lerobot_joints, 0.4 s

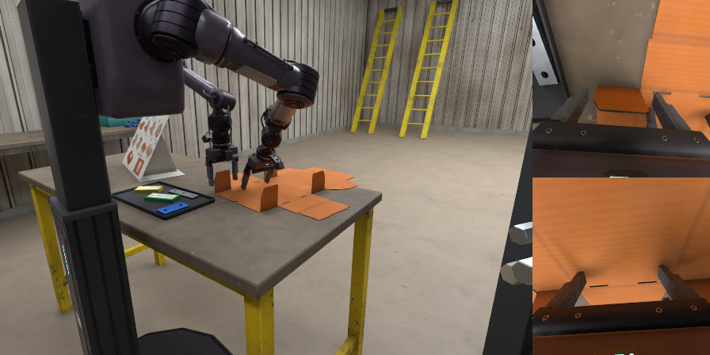R joints 67 15 -98 71 -49 -1 51, 485 64 818, 0 43 -90, -100 0 0, 107. L joints 83 31 -115 109 -64 -15 76, 368 108 847, 0 0 -100, 100 1 0, 94. Torso joints 794. Base. Camera -264 -841 1181, 64 72 -28, 74 -67 -2
{"right_j1.pos": 66.6, "right_j2.pos": 14.8, "right_j3.pos": -97.6, "right_j4.pos": 71.2, "right_j5.pos": -48.9, "right_j6.pos": -1.5, "right_j7.pos": 51.3, "right_grip.pos": 97, "left_j1.pos": 83.2, "left_j2.pos": 31.3, "left_j3.pos": -115.3, "left_j4.pos": 108.8, "left_j5.pos": -63.9, "left_j6.pos": -14.6, "left_j7.pos": 75.7, "left_grip.pos": 86, "t1.pos": 793.5, "forward.pos": 0.0, "left.pos": 0.0, "turn_left.pos": 0.0}

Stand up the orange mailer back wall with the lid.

{"right_j1.pos": 65.8, "right_j2.pos": 14.2, "right_j3.pos": -98.4, "right_j4.pos": 69.8, "right_j5.pos": -48.2, "right_j6.pos": -1.7, "right_j7.pos": 50.4, "right_grip.pos": 97, "left_j1.pos": 85.2, "left_j2.pos": 31.7, "left_j3.pos": -113.7, "left_j4.pos": 107.8, "left_j5.pos": -65.8, "left_j6.pos": -11.5, "left_j7.pos": 74.7, "left_grip.pos": 86, "t1.pos": 792.0, "forward.pos": 0.1, "left.pos": 0.1, "turn_left.pos": 0.0}
